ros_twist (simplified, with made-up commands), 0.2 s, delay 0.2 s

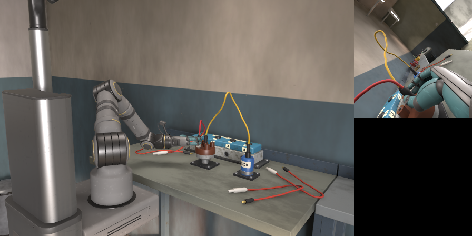R 544 20 123, 94 -35 0, -35 -94 1, 16, tips 13 28 103, 17 56 105, 2 56 105. Base. Camera -480 -706 463, 76 62 -19, 64 -77 1

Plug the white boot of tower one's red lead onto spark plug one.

twist: {linear: {x: -0.065, y: 0.034, z: 0.003}, angular: {x: -0.06, y: 0.09, z: 0.09}}
gripper: {position: 0.019}
thumb: {thumb_x: 0.000, thumb_y: 0.000, thumb_z: 0.000}
index: {index_x: 0.005, index_y: -0.001, index_z: -0.001}
middle: {middle_x: 0.000, middle_y: 0.000, middle_z: 0.000}
cmd_vel: {linear: {x: 0.000, y: 0.000}, angular: {z: 0.00}}
